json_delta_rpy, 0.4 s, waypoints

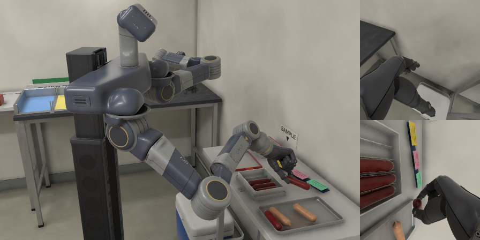R 581 -6 82, 52 -37 -77, 53 85 -5, 9, tips 15 30 124, 16 63 126, 7 45 63, -10 43 56, -22 42 51. L 165 625 201, 45 -30 -84, -37 -92 13, 96, tips 15 12 123, 21 -106 124, 4 -106 125, -13 -107 122, -28 -104 102. Base. Camera 361 -1078 694, -14 92 -36, 99 14 -1

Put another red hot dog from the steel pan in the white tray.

{"right": {"position": {"x": -59.6, "y": 36.3, "z": -0.2}, "rotation": {"roll": 2.5, "pitch": 3.8, "yaw": 24.3}, "grip": 0.00, "thumb": {"thumb_x": 1.3, "thumb_y": 14.4, "thumb_z": -3.9}, "index": {"index_x": 1.3, "index_y": -14.9, "index_z": -4.5}, "middle": {"middle_x": 0.0, "middle_y": 0.1, "middle_z": 0.0}, "ring": {"ring_x": 0.2, "ring_y": -0.5, "ring_z": -0.1}, "little": {"little_x": 0.4, "little_y": 0.1, "little_z": 0.2}}, "left": {"position": {"x": 0.0, "y": 0.1, "z": 0.0}, "rotation": {"roll": 0.1, "pitch": 0.1, "yaw": 0.0}}, "base": {"forward": 0.1, "left": 0.0, "turn_left": 0.0}}
